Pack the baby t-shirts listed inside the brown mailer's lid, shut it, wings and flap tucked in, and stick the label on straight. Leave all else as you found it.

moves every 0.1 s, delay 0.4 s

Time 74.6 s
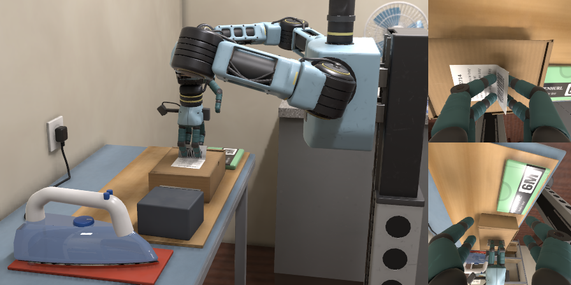C516 R495594680499591459600500498084t518450631i519550631m481550631r481449631e568544724 L490613627502599513519487597018t519519631i519485630m481484631r481518631e495537546

Lt500494497i500525486m500527483r500485494
Lt500532505i500518489m500521486r500519505
L500505497t500535506r500519505
Lt500535504i500508496m500511493r500519504
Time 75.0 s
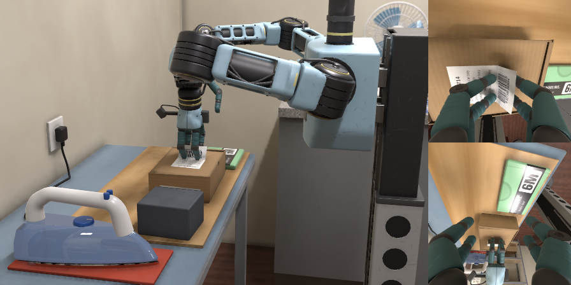C516 R495594680499591459600500498084t518450631i519550631m481550631r481449631e568544724 L490613627502599515519485597007t519515629i519491628m481492628r481514629e495538545

Lt500536496i500505496m500507494r500520500
Lt500530494i500503498r500520500
Lt500516497r500520498
Lt500501501m500502499r500517498
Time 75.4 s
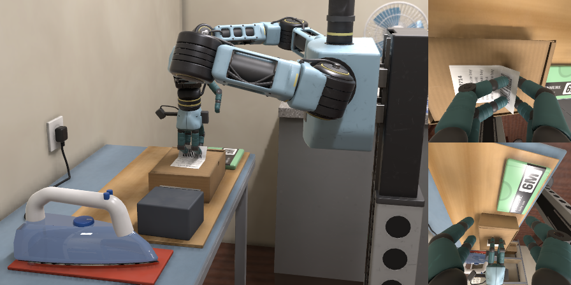C516 R494594679499591459600500498084t518450631i519550631m481550631r481449631e568544724 L489614626503599514518486597010t518536633i519510618m481511617r481529632e495538545

Lt500495503
Lr500508500
Lt500498501r500506500
hold
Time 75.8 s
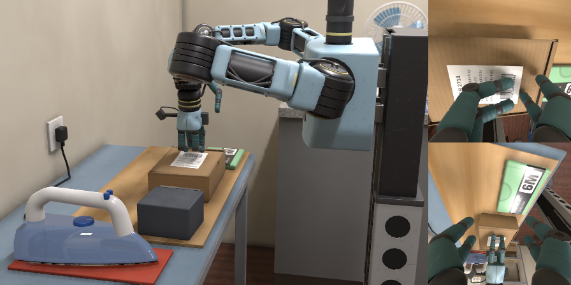C516 R494594680499591459600500498084t518450631i519550631m481550631r481449631e568544724 L489615626503599514518486597038t518567629i519513616m481515613r481549632e495538545

hold
L496494482492500502500
L492491468486501503500
L492496467486501503500
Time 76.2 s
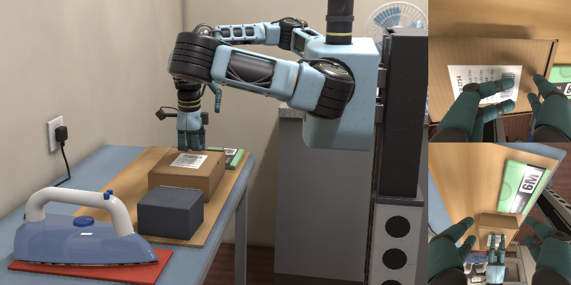C516 R494594680499591459600500498084t518450631i519550631m481550631r481449631e568544724 L489615626503599514518486597033t518562631i519513616m481516613r481560631e495538545

L496504477
L499508488
L500505495
L500496496
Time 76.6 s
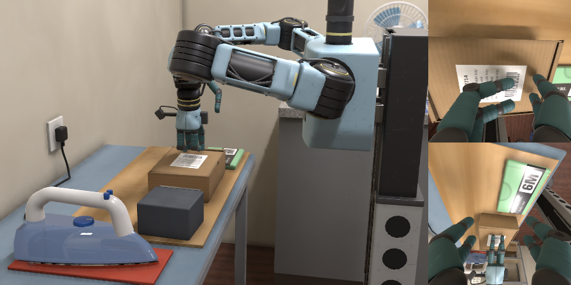C516 R494594680499591459600500498084t518450631i519550631m481550631r481449631e568544724 L488613621501600506519494598033t518562631i519513616m481516613r481561631e496536544

L500490493t500498500
L497490479t500497500
L495495466t500499500
L495503467
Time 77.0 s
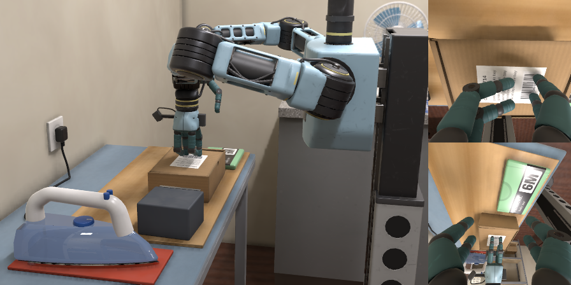C516 R494594680499591459600500498084t518450631i519550631m481550631r481449631e568544724 L487615617500600501519499598033t518563631i519513616m481516613r481562631e496536544

L497509477t500501500
L499509489
hold
L500497497
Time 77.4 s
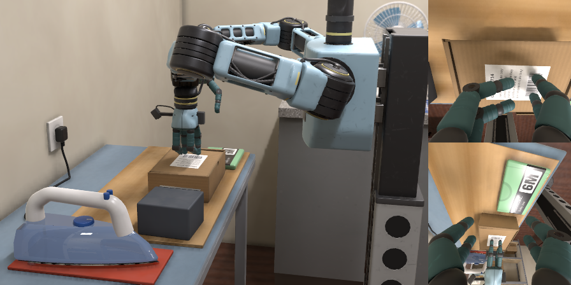C516 R494594680499591459600500498084t518450631i519550631m481550631r481449631e568544724 L486612611500600501519499598031t518561631i519513616m481516613r481562631e496535537

L500490493
L497490479
L494495466e507495472
L495503467
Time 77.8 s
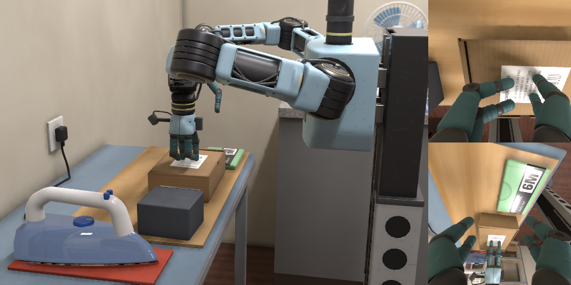C516 R494594680499591459600500498084t518450631i519550631m481550631r481449631e568544724 L485614607500600501519499598032t518562631i519513616m481516613r481562631e496536535

L497509477
L499510488
L500505496
L501496498
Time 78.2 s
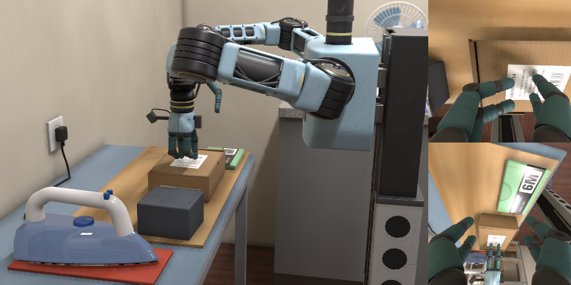C516 R494594680499591459600500498084t518450631i519550631m481550631r481449631e568544724 L484612601500600501519499598032t518562631i519513616m481516613r481562631e498534528

L501487497
L500475493
L499467489
L499472490
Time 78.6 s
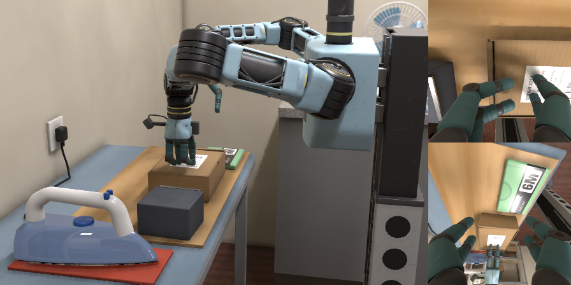C516 R494594680499591459600500498084t518450631i519550631m481550631r481449631e568544724 L483615598500600501520499598032t518562631i519513616m481516613r481562631e498535526

L500482492
L500492496
hold
hold
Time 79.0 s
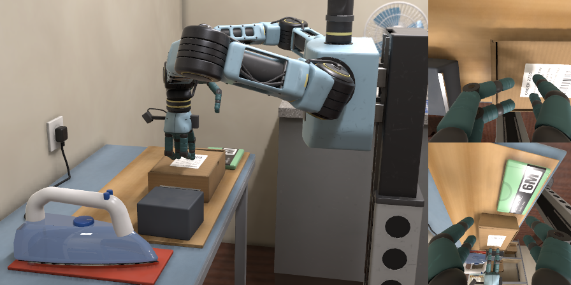C516 R494594680499591459600500498084t518450631i519550631m481550631r481449631e568544724 L483607595500600501519499598032t518562631i519513616m481516613r481562631e500532522

hold
L499485489t500490501i500481511m500481512r500488500
L498470479t500498500i500427515m500427519r500498500
L496457471i500430514m500434518
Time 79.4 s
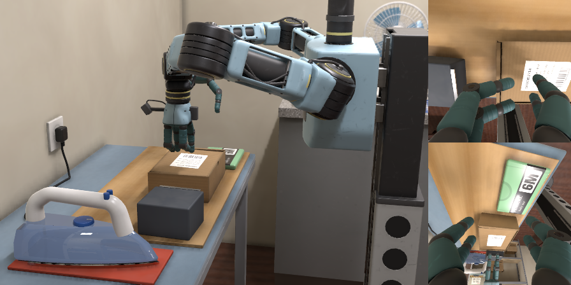C516 R494594680499591459600500498084t518450631i519550631m481550631r481449631e568544724 L482605594500600501519499598032t518562631i519513616m481516613r481562631e501532522

L496454469i500445504m500442506
L498464476t500502500m500471497
hold
hold
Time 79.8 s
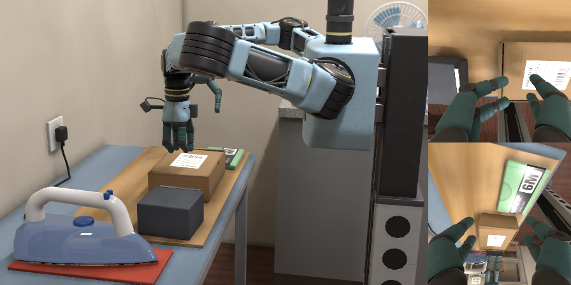C516 R494594680499591459600500498084t518450631i519550631m481550631r481449631e568544724 L482600591500600501519499598062t518557632i519479633m481483632r481556632e503530517

hold
hold
L501499499
hold
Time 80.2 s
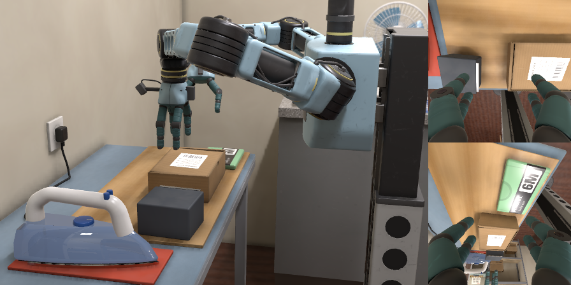C516 R494594679499591459600500498084t518450631i519550631m481550631r481449631e568544724 L481589584500600501519499598103t518560631i519441632m481441632r481559631e507528512

hold
hold
hold
hold
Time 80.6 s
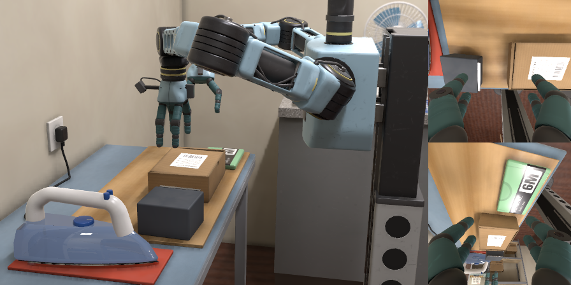C516 R494594680499591459600500498084t518450631i519550631m481550631r481449631e568544724 L481589584500600501519499598103t518560631i519440631m481440631r481559631e507528512

hold
hold
hold
hold
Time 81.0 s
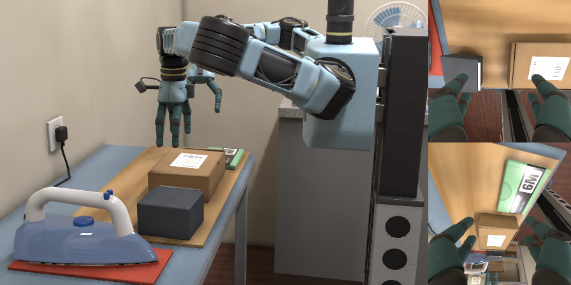C516 R494594680499591459600500498084t518450631i519550631m481550631r481449631e568544724 L481589584500600501519499598103t518560631i519440631m481440631r481559631e507528512

hold
hold
hold
hold
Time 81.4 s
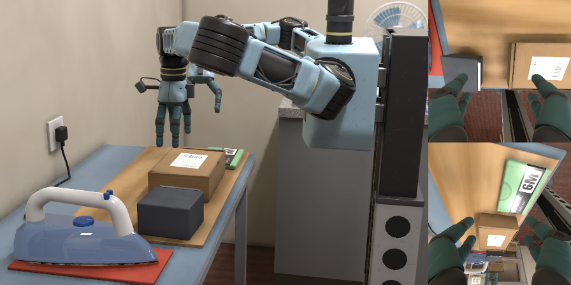C516 R494594680499591459600500498084t518450631i519550631m481550631r481449631e568544724 L481589584500600501519499598103t518560631i519440631m481440631r481559631e507528512

done
